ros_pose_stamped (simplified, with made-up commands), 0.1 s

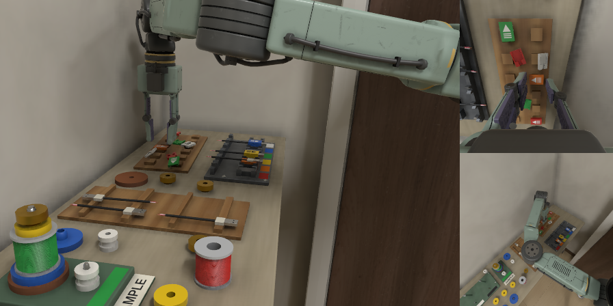R 801 -137 48, 0 0 -100, 98 20 0, 35. Base. Camera 420 617 276, 27 -91 -30, -96 -29 4
pose: {position: {x: 0.8008, y: -0.1371, z: 0.0484}, orientation: {x: 0.632, y: 0.775, z: -0.001, w: 0.001}}
gripper: {position: 0.0355}
base: {forward: 0.0000, left: 0.0000, turn_left: 0.000}

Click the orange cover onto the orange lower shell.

pose: {position: {x: 0.8008, y: -0.1371, z: 0.0354}, orientation: {x: 0.632, y: 0.775, z: -0.001, w: 0.001}}
base: {forward: 0.0001, left: 0.0000, turn_left: 0.000}
